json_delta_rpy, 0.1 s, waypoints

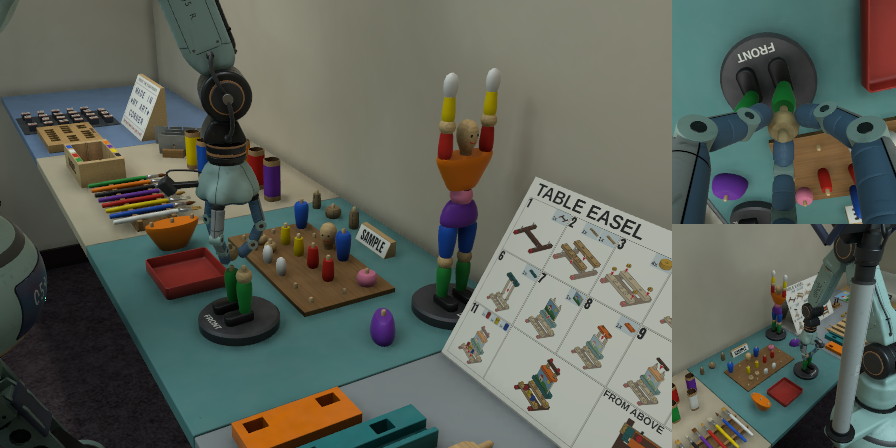R 361 15 126, -1 0 -100, 42 91 0, 22, tips 0 -19 147, 16 9 147, -17 9 146. Base. Camera 318 -963 593, 20 90 -40, 98 -20 2

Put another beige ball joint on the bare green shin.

{"arm": {"position": {"x": 2.0, "y": -0.4, "z": -8.0}, "rotation": {"roll": -1.5, "pitch": 1.7, "yaw": 0.0}, "grip": 0.05, "thumb": {"thumb_x": 0.0, "thumb_y": 1.1, "thumb_z": -0.4}, "index": {"index_x": -2.8, "index_y": -1.9, "index_z": -1.4}, "middle": {"middle_x": 2.8, "middle_y": -0.8, "middle_z": -1.2}}, "base": {"forward": 0.0, "left": 0.8, "turn_left": 0.0}}
